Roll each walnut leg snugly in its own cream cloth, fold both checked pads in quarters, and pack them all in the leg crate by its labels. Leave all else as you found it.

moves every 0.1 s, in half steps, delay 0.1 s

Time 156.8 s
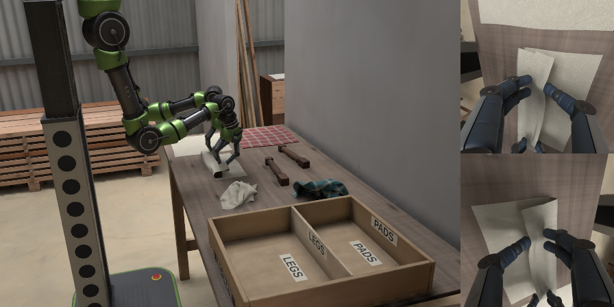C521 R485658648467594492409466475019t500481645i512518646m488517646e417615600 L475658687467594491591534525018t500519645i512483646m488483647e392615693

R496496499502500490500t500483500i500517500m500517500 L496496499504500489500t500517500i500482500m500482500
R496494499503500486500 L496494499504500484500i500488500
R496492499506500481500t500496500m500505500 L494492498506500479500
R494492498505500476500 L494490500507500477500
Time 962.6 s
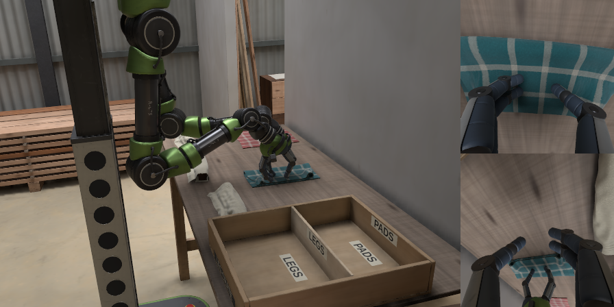C521 R534644573514598517401514504036t500473645i512526647m488526647e435614524 L542665633500600499598500521044t500531645i512470646m488470647e438613636

L497506501
L498506499
L498506499
hold
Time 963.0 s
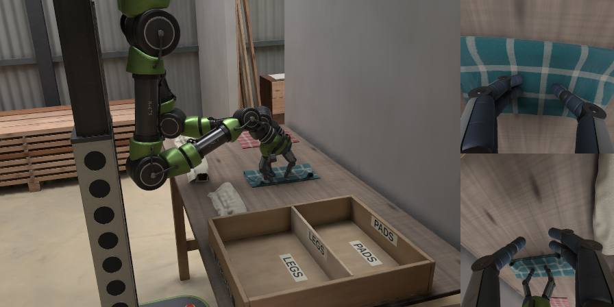C521 R534644573514598517401514504036t500473645i512526647m488526647e435614524 L542666633500600499598500521044t500531645i512470646m488470647e438613636

L497504501
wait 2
Lt500496500i500505500m500505500
hold
L498504499t500496500
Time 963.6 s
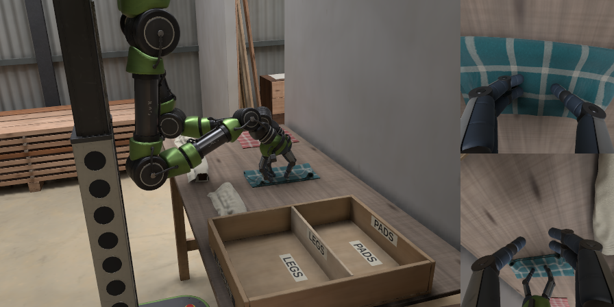C521 R533644573514598517401514504036t500473645i512526647m488526647e435614524 L542666633500600499598500521041t500530645i512472646m488471647e438613636

Lt500496500i500504500m500505500
L498504499t500496500i500504500m500505500
Lt500496500i500504500m500505500
Lt500496500i500504500m500505500
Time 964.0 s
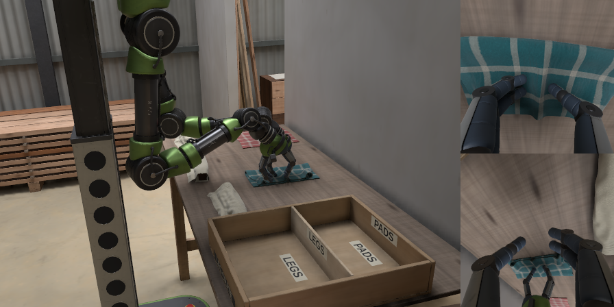C521 R533644573514598517401514504036t500473645i512526647m488526647e435614524 L542666633500600499598500521033t500526645i512476646m488476647e438613636

L497506501t500496500i500504500m500505500
Lt500496500i500504500m500505500
L497504501t500496500i500504500m500505500
Lt500496500i500504500m500505500
